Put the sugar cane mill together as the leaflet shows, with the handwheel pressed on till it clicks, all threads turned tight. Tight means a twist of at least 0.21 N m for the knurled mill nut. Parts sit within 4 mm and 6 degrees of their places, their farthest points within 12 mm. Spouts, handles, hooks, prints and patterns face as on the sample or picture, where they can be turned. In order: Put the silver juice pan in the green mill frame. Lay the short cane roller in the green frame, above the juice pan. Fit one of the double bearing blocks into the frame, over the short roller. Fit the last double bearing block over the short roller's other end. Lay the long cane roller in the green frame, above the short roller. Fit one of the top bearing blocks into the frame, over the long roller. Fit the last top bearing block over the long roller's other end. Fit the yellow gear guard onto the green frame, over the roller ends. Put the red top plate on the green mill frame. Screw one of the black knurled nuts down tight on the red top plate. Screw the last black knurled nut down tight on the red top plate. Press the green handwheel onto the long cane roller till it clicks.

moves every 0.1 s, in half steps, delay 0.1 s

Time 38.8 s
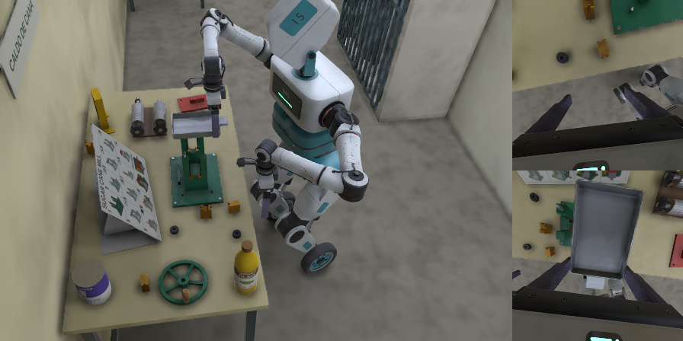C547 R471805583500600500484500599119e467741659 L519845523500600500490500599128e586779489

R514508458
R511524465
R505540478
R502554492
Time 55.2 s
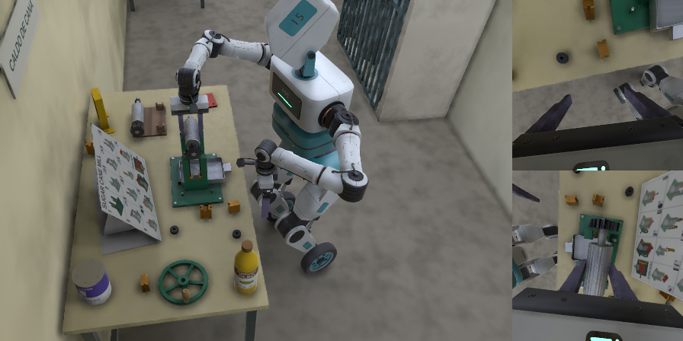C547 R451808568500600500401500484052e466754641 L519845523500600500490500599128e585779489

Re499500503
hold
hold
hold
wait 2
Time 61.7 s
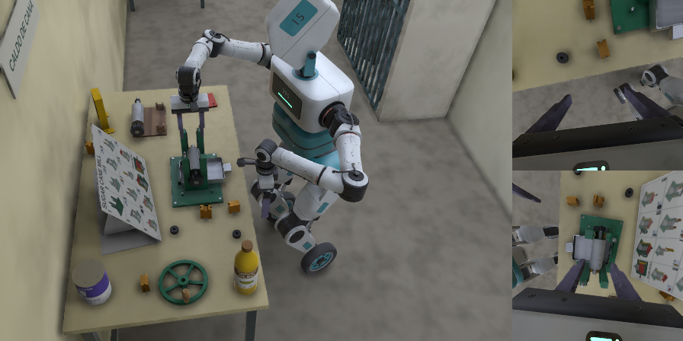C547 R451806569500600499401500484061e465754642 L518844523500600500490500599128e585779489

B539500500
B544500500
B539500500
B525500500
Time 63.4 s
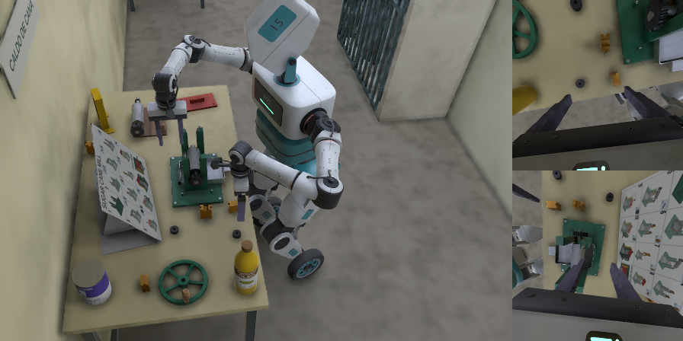C547 R434806558500600499401500484061e447754631 L496837514500600501490500600128e562775479

L392500523500506500500
L393508522498506501460
L415526518499504503460
L441542511499502503466
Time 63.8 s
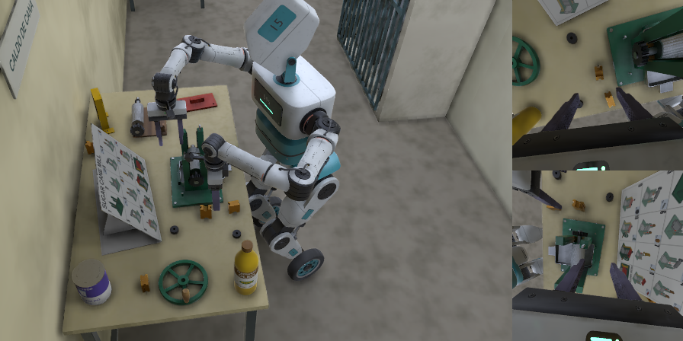C547 R433807558500600499401500484061e447754631 L474836519501600500495500600082e540774486

L470542505e476512510
L489532502e494508501
L499516498e503504498
L502506499
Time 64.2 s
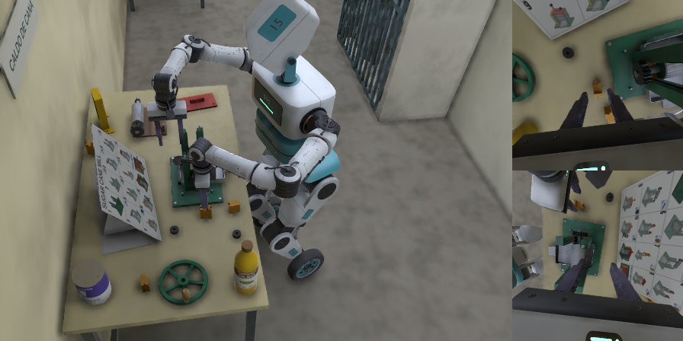C547 R433806558500600499401500484061e447754631 L466843520501600500495500600048e533776489

L500500500
hold
hold
hold
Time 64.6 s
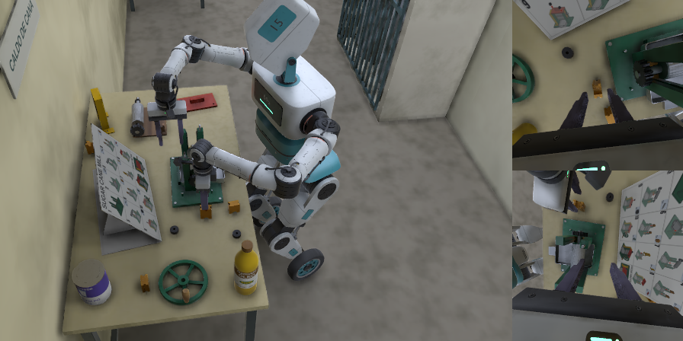C547 R433806558500600499401500484061e447754631 L466844520500600500495500600048e534776489

L500508500
L500518500
L502530499
L502538499
L500538500
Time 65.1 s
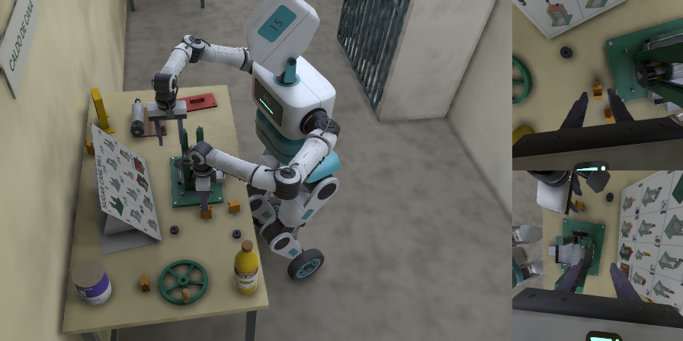C547 R433806558500600499401500484061e447754631 L466848520500600500495500600048e534778488

L498534501
L500528500
L500520500
L500510500
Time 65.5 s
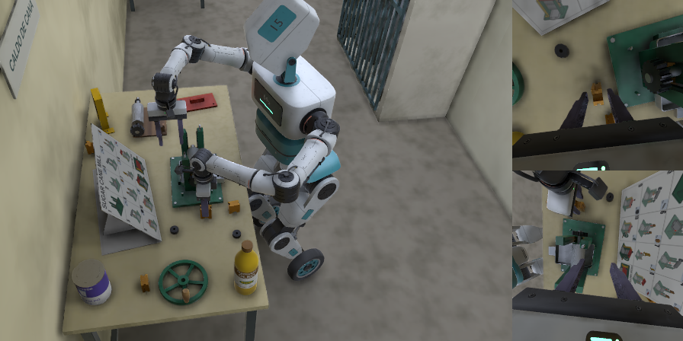C547 R433807558500600499401500484061e447754631 L466855520500600500495500600048e533782488

hold
hold
L500500500500500500495
hold
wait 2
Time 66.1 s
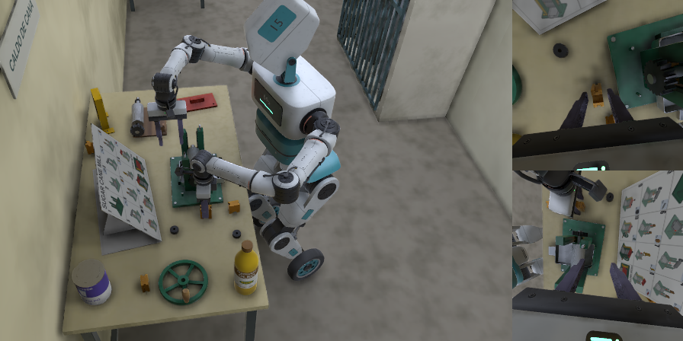C547 R433807558500600499401500484061e447754631 L466857520500600500495500600048e533782488

L500500500500500500495
hold
L500500500500500500495
hold
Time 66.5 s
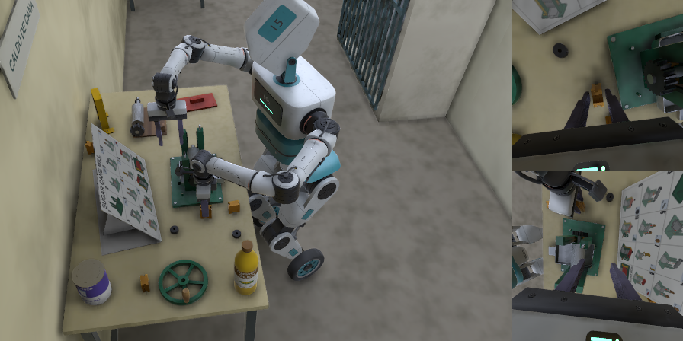C547 R433807558500600499401500484061e447754631 L466857520500600500495500600033e533782488

L500500500500500500495
hold
L500500500500500500495
hold
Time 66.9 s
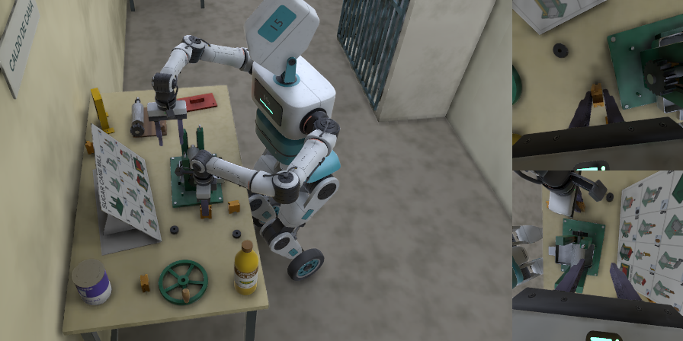C547 R433807558500600499401500484061e447754631 L466857520500600500495500600023e533782488

L501500502500500500495
hold
hold
hold
R500490500 L500490500
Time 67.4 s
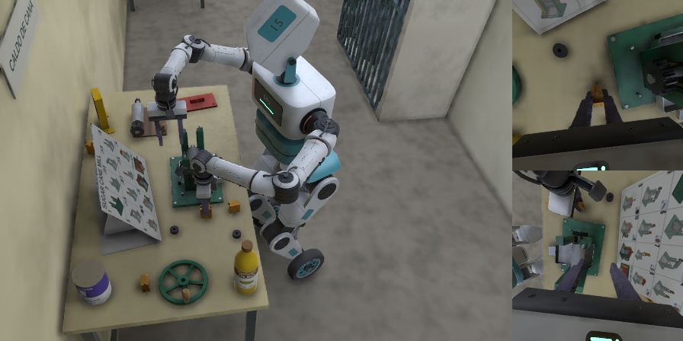C547 R433807558500600499401500484061e447754631 L466857521500600500495500600024e533782488

R500476504 L500476500
R501458521 L499452503
R499448540 L497432507
R500456571 L492414517498498501500
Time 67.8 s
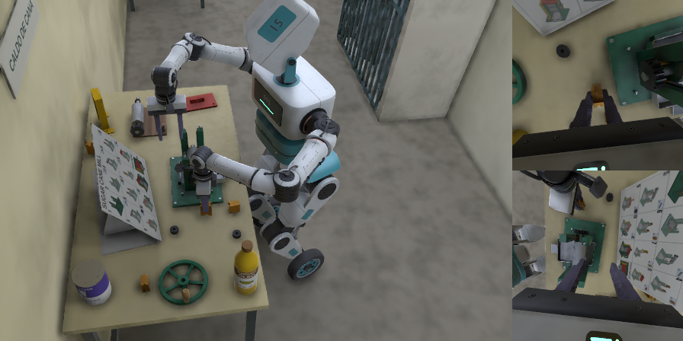C547 R433800561500600499401500484061e448752632 L466850521500600500495500600024e533780488

R500474594 L489408528500496500500
R499486607 L487404539500496500500
R500490609e488496605 L483406544500496500500
R501490610e502486605 L482408547500496500500
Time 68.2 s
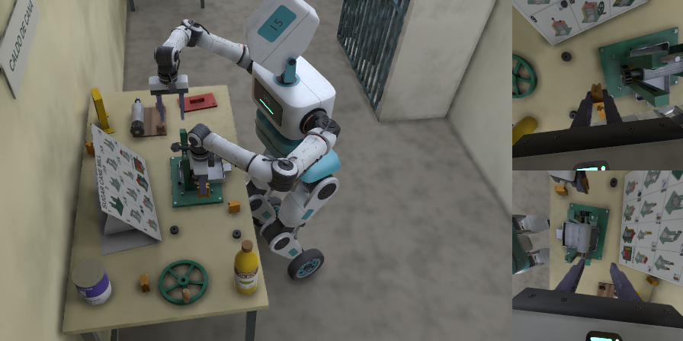C547 R433795582500600499401499484061e444749651 L463830527500600500493500600024e530772491

R501492610e508490603 L481408549500494500500
R500492609e509504598 L479410553498494501500
R498490610e516506594 L478414556498494501500
R498490610e525504593 L478422559500494500500e470450557
